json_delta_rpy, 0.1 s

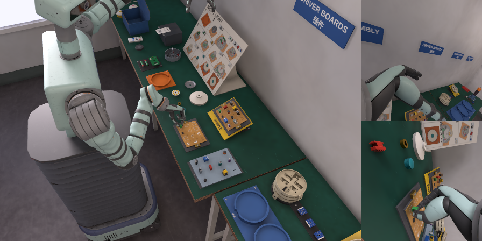R 393 -60 33, 9 -57 -82, 99 9 5, 0, tips 15 30 104, 14 46 106, 5 38 53. L 521 80 495, -9 -89 -44, -100 10 1, 81, tips 13 10 103, 18 -89 104, 3 -89 105. Base. Camera 142 -865 1056, 19 62 -76, 95 -31 -1

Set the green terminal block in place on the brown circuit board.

{"right": {"position": {"x": -0.2, "y": 0.1, "z": -1.2}}}
